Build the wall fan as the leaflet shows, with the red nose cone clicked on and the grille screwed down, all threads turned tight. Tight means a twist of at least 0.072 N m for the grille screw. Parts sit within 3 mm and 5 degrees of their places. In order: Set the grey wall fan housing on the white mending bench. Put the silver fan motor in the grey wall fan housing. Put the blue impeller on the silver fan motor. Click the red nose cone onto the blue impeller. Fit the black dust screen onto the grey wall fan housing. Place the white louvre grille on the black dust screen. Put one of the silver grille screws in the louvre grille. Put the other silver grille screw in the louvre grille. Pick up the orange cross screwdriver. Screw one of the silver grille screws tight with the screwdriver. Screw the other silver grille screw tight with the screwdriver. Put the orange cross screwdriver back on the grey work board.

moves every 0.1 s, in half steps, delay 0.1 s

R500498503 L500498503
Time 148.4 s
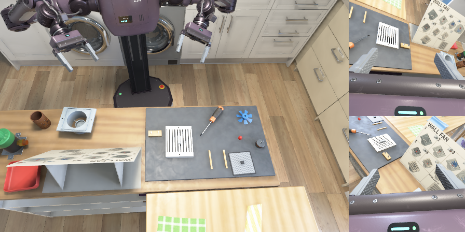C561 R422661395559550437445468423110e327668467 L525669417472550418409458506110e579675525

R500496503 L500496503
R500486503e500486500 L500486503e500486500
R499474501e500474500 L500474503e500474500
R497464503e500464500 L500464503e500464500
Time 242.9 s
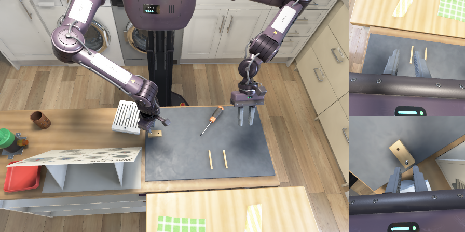C561 R483729360500600500455500411022e422624384 L579682345509576436401501488028e621619447

R499534501
R499536501
R497530503
R497520503
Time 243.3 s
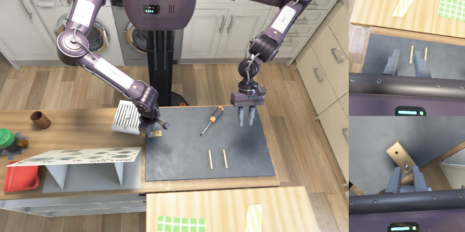C561 R483736360500600500455500411022e425628384 L579682345509576436401501488028e621619447

R497510503
hold
hold
R499498501500500500478
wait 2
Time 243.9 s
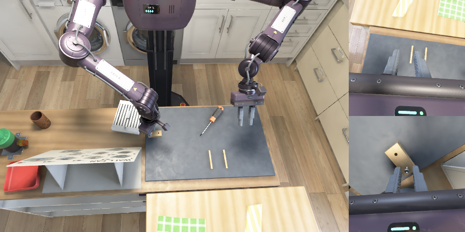C561 R483738360500600500455500411022e425629384 L579682345509576436401501488028e621619447

hold
hold
hold
R497496503
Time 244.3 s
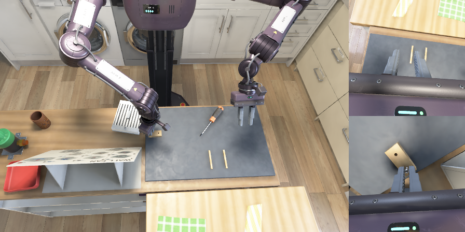C561 R483738360500600500455500411008e425629384 L579682345509576436401501488028e621619447

R497484503
R499468501
R497460503
R496456507
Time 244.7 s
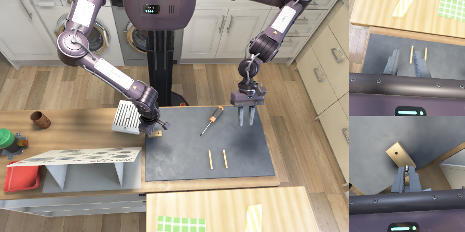C561 R483734360500600500455500411008e424627384 L579682345509576436401501488028e621619447

R493452510
R488448516
R481446526
R473448535
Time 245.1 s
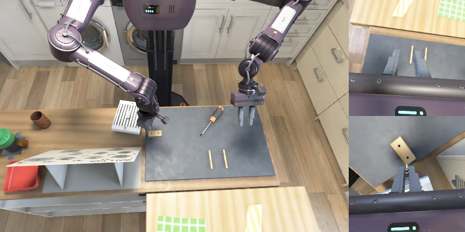C561 R482724362500600500455500411008e419622384 L579682345509576436401501488028e621619447

R462454549
R452458562
R447466571
R444472577500498500500
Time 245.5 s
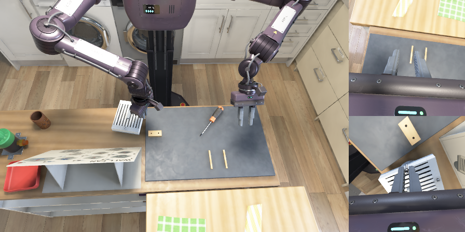C561 R473713374500600500455500411008e404616389 L579682345509576436401501488028e621619447

R444480577
R447492571
R459512555e465500522
R471528539
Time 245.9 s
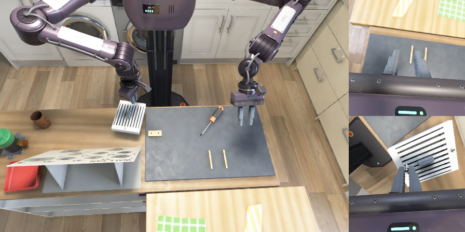C561 R462710390500600499456500410008e392615395 L578682345509576436401501488028e621618447

R484532520
R493528510
R499514504
hold
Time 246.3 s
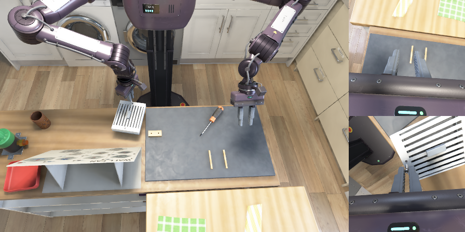C561 R459716393500600500456500410008e391617396 L579682345509576436401502488028e621618447

hold
R497500503
hold
R499504501
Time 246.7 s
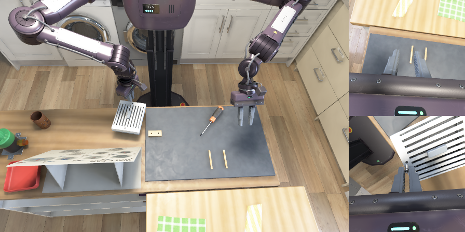C561 R459716393500600500456500410008e391618396 L579682345509576436401501488028e621618447

R501514501499500501500
R501520501497500503500
R499520501
R499518501
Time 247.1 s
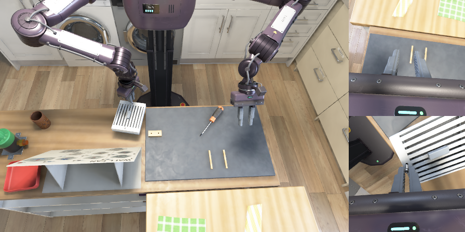C561 R459719393499600499456498410008e393619395 L579682345509576436401502488028e621618447

R500518503
R499516501
R499516501
R497512503
